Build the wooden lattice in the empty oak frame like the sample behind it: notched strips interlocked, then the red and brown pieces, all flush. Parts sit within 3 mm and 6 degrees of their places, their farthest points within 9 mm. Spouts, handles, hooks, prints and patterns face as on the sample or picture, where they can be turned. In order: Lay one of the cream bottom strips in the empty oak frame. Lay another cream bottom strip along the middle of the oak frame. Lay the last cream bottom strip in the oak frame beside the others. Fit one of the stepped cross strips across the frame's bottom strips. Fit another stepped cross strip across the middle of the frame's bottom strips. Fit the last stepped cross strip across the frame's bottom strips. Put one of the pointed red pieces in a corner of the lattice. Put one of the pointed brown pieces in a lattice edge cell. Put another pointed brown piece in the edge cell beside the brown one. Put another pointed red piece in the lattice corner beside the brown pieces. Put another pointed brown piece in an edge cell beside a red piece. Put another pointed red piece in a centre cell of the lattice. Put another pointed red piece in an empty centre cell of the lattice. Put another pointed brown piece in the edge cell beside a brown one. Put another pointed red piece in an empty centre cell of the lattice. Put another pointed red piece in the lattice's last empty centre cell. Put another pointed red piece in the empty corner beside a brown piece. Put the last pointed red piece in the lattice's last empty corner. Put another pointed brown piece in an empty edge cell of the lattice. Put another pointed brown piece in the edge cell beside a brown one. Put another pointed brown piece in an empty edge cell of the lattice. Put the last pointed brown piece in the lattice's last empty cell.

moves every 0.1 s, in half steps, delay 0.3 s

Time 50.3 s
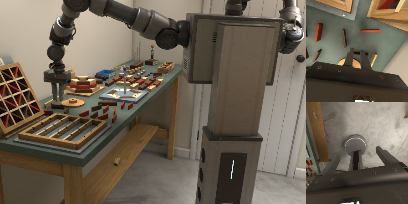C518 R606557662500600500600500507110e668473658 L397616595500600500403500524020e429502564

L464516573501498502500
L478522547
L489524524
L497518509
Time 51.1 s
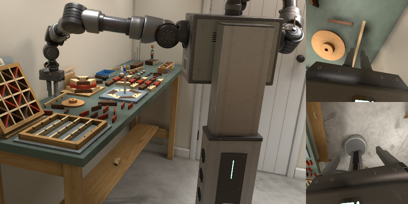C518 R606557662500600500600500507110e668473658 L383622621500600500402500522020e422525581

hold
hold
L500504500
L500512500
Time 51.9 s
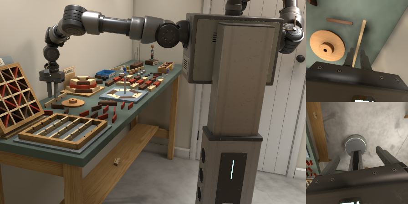C518 R606557662500600500600500507110e668473658 L383623621500600500402500522020e422526581

L500508500
hold
hold
L500500500500500500480
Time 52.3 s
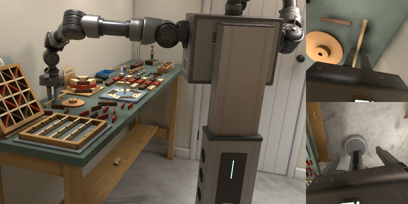C518 R606557662500600500600500507110e668473658 L383629621500600500402500522020e421531582

hold
hold
hold
hold
hold
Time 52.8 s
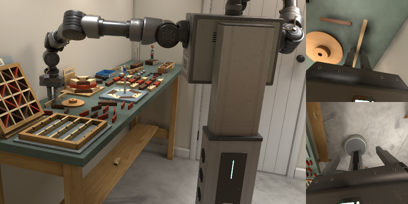C518 R606557662500600500600500507110e668473658 L383629621500600500402500522012e421531582

L502494499
L502468499
L501438497
L508426483500494500500
L517434460502488499500
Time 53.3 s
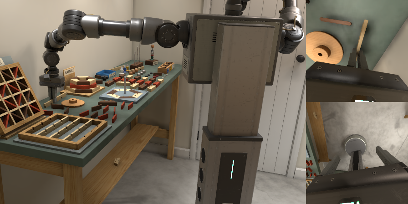C518 R606557662500600500600500507110e668473658 L383628621500600500402500522007e421531582

L525458436502476499500
L532484420502466496500
L536498408502460496500
L537502402502458496500
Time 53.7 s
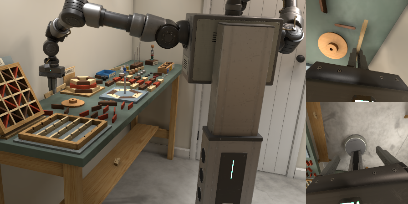C518 R606557662500600500600500507110e668473658 L385615616500600500401500516007e423517578

L539500399502458496500
L540500400500460496500
L541498397501460497500
L540500400501460497500
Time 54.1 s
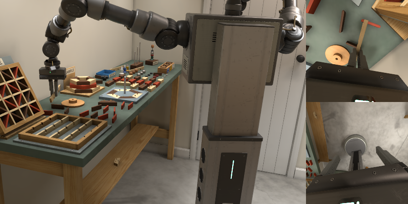C518 R606557662500600500600500507110e668473658 L392614598502600502401502488007e428506564

L539500401502460496500
L539500401502460496500
L538498400502458496500
L539498401501460497500
